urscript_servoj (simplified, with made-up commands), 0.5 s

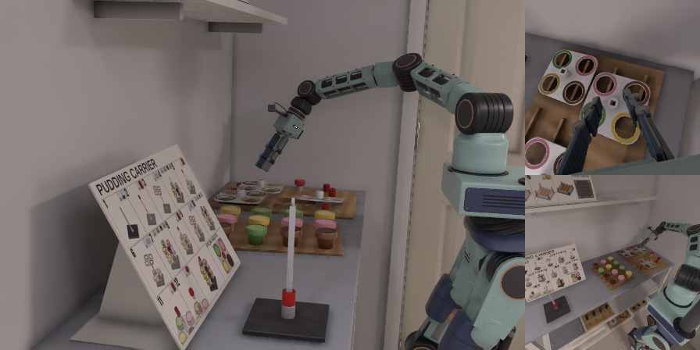R joints 68 73 57 58 -25 55 -65, 629 -383 104, 48 28 -83, 50 -87 0, 42. Torso joints 408. Base. Camera 378 1590 474, 13 -97 -20, -99 -14 3
servoj([1.1929, 1.2757, 0.9898, 1.0096, -0.4289, 0.9547, -1.1377])
rq_move(177)
set_torso([0.408])
set_base([0.000, 0.000, 0.0000])

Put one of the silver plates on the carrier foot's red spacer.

servoj([1.1928, 1.2976, 0.9849, 1.0388, -0.4516, 0.9043, -1.1204])
